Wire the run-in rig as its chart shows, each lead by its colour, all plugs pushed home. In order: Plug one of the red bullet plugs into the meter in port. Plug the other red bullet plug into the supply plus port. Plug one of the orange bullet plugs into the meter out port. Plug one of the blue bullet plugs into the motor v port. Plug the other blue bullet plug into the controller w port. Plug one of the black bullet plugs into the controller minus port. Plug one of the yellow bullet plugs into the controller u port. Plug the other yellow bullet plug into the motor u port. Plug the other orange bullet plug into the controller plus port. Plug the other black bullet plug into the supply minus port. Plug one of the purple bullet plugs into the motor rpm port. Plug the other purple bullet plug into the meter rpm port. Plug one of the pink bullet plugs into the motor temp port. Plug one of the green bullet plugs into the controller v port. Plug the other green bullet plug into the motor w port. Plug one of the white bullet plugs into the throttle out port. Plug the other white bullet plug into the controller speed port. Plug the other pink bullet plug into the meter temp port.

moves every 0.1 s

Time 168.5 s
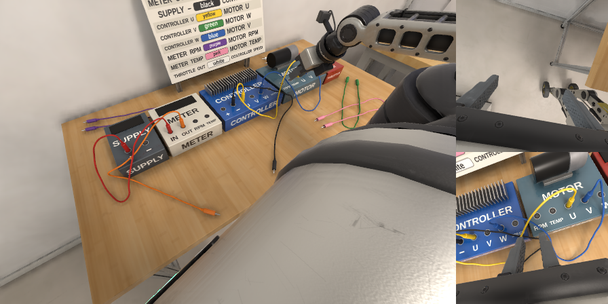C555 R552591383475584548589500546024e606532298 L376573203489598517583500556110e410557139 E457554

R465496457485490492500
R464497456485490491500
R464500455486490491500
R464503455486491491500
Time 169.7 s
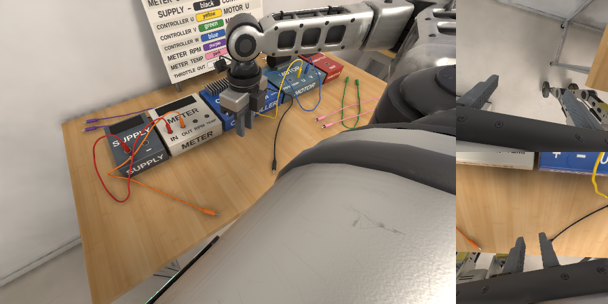C555 R510596329508599493565501576024e574535332 L376573203489598516583500556110e410557139 E457554

R468507459491492488500e438508526
R469508458491491488500e434513519
R470510459491491488500e434515512
R472511462492491488500e435515505
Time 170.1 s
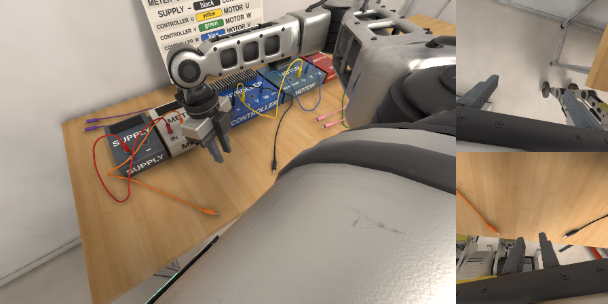C555 R495600309529594481553501585024e547540341 L376572203489598517583500556110e410557139 E457554

R475513467492491487500e438515499
R478513470493492487500
R481515474493492488500
R484515477494492488500
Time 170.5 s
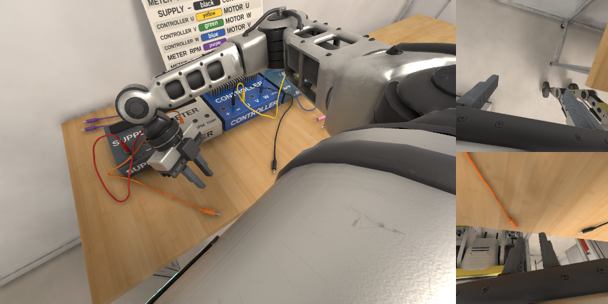C555 R486604297547585476544501590024e522546339 L376572203489598516583500556110e410557139 E457554

R486516479495492488500e456510484
R487516481495493489500e459505483
R489513486496494492500e469504485
R492509491498496494500e478503488
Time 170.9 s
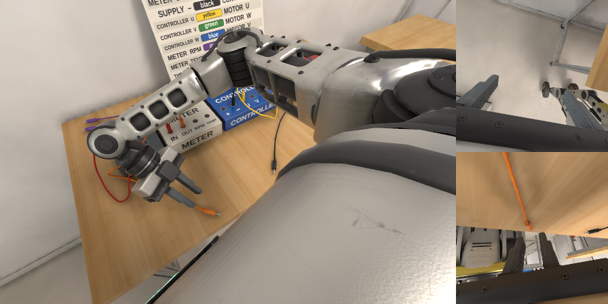C555 R479612288565572476532502595024e505550332 L376573203489598516583500556110e410557140 E457554

R496504495499498497500e488501493
R499501498500499499500
hold
hold
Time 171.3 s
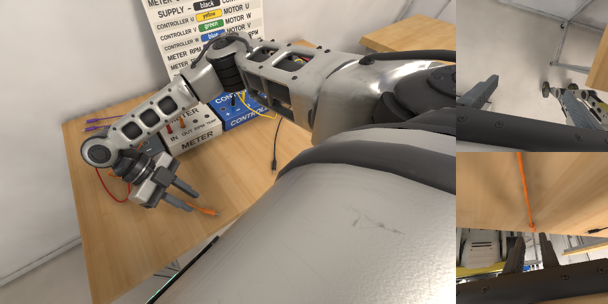C555 R478613287568570478530501595024e502551330 L376573203489598517583500556110e410557139 E457554

R504503500501499503500
R508506498502499506500
R511508497502499506500
R512508497502499505500
